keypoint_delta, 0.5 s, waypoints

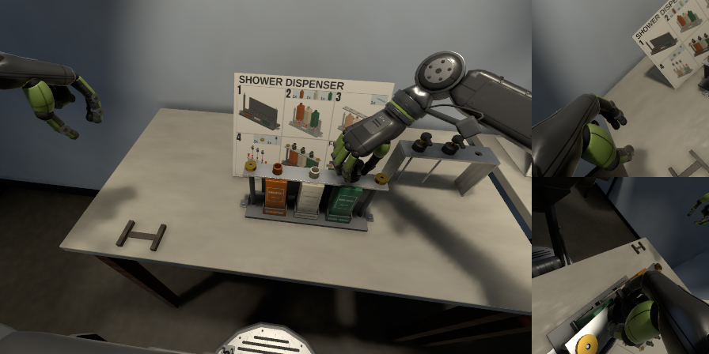R 198 388 336, 1 100 -1, -96 1 -27, 27, tips 14 26 125, 21 67 126, 4 68 126, -13 67 122, -27 72 109. L -330 260 342, 1 100 0, -29 0 -96, 33, tips 15 -23 125, 23 -71 125, 7 -71 125, -10 -40 66, -21 -39 59. Base. Head 7 50. Camera 569, 0 77 64, 100 0 0

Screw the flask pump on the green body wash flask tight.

R500501500483500482517500520t503520493i499489496m501494497r500494500l500492499 L500500500499500496501500505t500500500r500500500l500500499 B500500500
